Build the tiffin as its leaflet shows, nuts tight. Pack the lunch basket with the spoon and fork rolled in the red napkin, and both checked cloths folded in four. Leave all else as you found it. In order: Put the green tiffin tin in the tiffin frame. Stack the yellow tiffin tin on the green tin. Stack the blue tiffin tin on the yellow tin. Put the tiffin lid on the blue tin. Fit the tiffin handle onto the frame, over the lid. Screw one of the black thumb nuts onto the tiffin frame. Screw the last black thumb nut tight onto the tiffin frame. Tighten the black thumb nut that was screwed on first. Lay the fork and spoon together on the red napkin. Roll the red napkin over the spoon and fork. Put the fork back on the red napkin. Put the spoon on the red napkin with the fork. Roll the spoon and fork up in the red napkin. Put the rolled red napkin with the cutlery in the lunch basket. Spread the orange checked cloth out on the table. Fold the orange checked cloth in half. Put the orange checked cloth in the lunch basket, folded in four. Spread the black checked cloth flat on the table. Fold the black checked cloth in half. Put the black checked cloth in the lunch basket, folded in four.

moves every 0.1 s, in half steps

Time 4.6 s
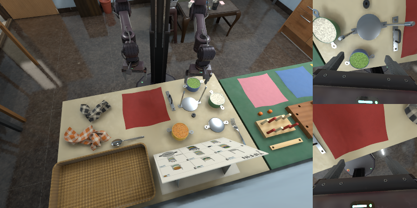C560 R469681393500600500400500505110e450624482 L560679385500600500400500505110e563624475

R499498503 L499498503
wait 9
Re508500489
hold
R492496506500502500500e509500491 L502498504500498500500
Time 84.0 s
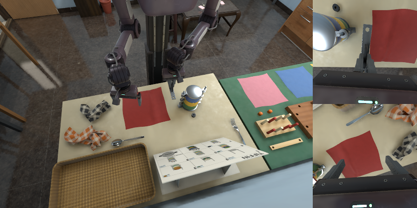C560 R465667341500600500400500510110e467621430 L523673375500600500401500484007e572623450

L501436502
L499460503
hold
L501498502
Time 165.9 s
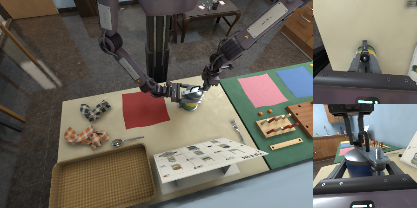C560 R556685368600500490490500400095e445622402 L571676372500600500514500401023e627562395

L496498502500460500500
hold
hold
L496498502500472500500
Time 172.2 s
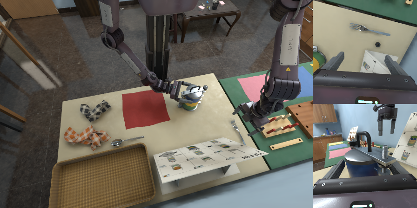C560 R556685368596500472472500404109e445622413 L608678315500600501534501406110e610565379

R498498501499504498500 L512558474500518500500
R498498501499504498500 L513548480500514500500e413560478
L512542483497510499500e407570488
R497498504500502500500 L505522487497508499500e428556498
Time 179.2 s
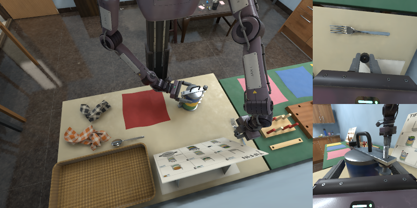C560 R556685368595500469469500405109e442626416 L610696309500600500523500403023e586588375

R500498500e517480489 L498470505e498478501
Re513484491 L498476505e498484501
L498484505e498490501
hold
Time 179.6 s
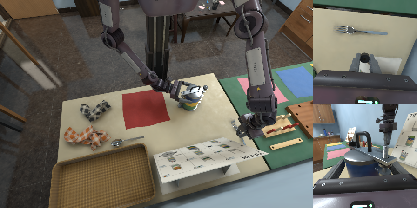C560 R557685368595500469469500405109e446623414 L610692309500600500523500403023e586583375

R499496503
hold
hold
L498494505500496500500
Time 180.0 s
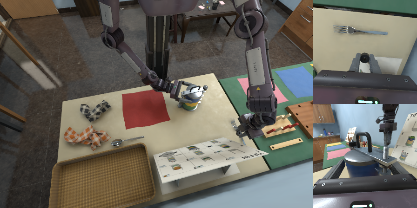C560 R557685368595500469469500405109e445623414 L610692309500600500523500403023e586583375

L495486512500484500500
L487476520500472500500
L484468521500466500500
L482466522500466500500
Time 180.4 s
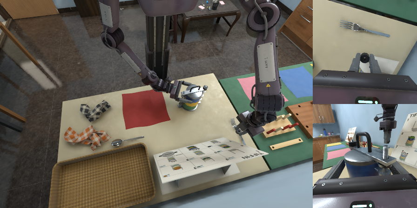C560 R556685368595500469469500405109e445623414 L608688311500600500541500409023e595577375

L481468520500466500500
L481470520501466502500
L483470520501466502500
L482470518500466500500
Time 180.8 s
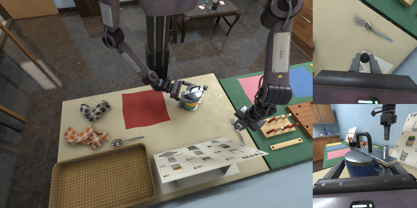C560 R557685368595500469469500405109e445623414 L605682315500600500563500423023e606571378

L481472516500466500500
L484472517500466500500
L484472517500466500500
L484472517500466500500
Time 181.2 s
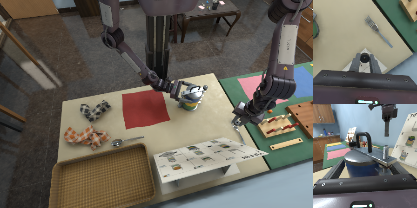C560 R557685368595500469469500405109e445623414 L601676318500600500581500442023e613568382

L484472517500466500500
L484472517500466500500
L482478518500466500500
L479486517500468500500
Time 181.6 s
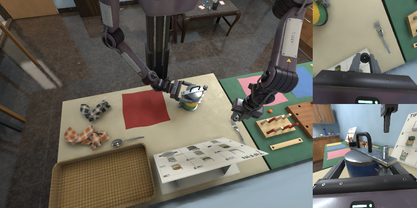C560 R557685368595500469469500405109e445623414 L598670321500600499594500465023e617567385

L478488518500468500500
L478488518500468500500
L478490520503468501500
L478488518500468500500
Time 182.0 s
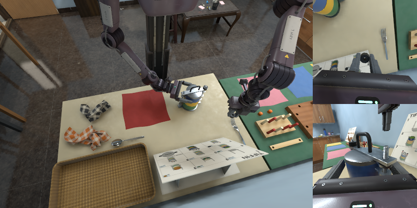C560 R557685368595500469469500405109e445623414 L594668325500600500599500490023e619568387

L479488517500468500500
L479488517500468500500
L478488518500466500500
L478488518500466500500
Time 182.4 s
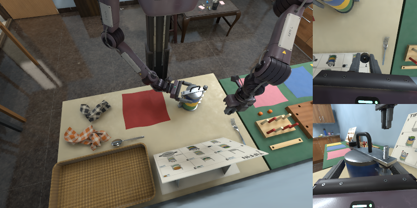C560 R557685368595500469469500405109e445623414 L589666328500600500599500515023e621569389

L478490518500468500500
L479488517500468500500
L479488517500468500500
L477488516500468500500
